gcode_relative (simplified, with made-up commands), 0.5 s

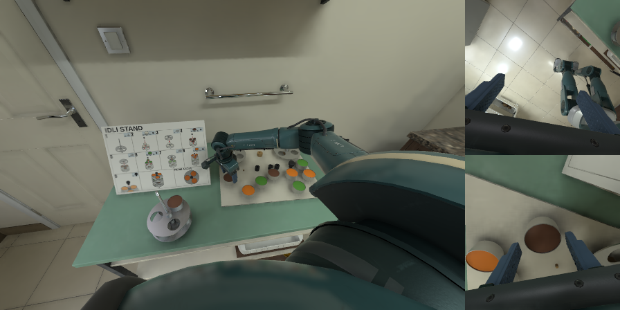R 498 -304 57, 2 -17 -99, 100 8 0, 68. L 277 401 502, 0 0 -100, 0 -100 0, 110. Base. Head -34 41. Camera 99 -48 598, 62 -42 -66, -56 -83 0

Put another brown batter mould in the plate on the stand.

T1 G91 G1 X0.5 Y-0.3 Z-15.6
